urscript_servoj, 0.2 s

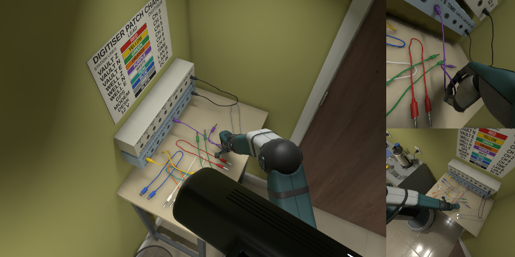R joints -40 48 100 -5 0, 515 406 908, 0 0 -100, 76 65 0, 0, tips 18 41 108, 19 52 110, 7 45 64. Torso joints 713. Base. Camera -107 192 2004, 49 29 -82, 46 -89 -4
servoj([-0.7030, 0.8328, 1.7478, -0.0829, -0.0032])
rq_move(255)
set_thumb([0.018, 0.041, 0.108])
set_index([0.019, 0.052, 0.110])
set_middle([0.007, 0.045, 0.064])
set_torso([0.713])
set_base([0.000, 0.000, 0.0000])

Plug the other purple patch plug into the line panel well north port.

servoj([-0.7031, 0.8318, 1.7500, -0.0852, -0.0029])
rq_move(159)
set_thumb([0.016, 0.007, 0.121])
set_index([0.015, 0.085, 0.122])
set_middle([0.006, 0.044, 0.072])
set_base([0.000, 0.000, 0.0003])
